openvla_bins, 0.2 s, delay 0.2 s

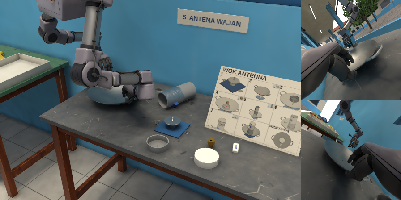R -116 -9 1613, -22 55 81, -41 -80 43, 23, tips 15 28 124, 22 66 125, 5 67 125, -13 68 122, -33 69 110. L -277 -156 1885, 25 97 3, -40 7 92, 27, tips 15 -26 124, 22 -67 125, 5 -68 126, -13 -68 122, -33 -69 110. Base. Camera 1642, -2 -87 -49

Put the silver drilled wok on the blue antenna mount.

122 136 146 128 128 128 70 128 128 128 128 128 128 128 128 128 128 128 128 128 128 128 135 147 125 128 128 128 70 128 128 128 128 128 128 128 128 128 128 128 128 128 128 128 128 128 128
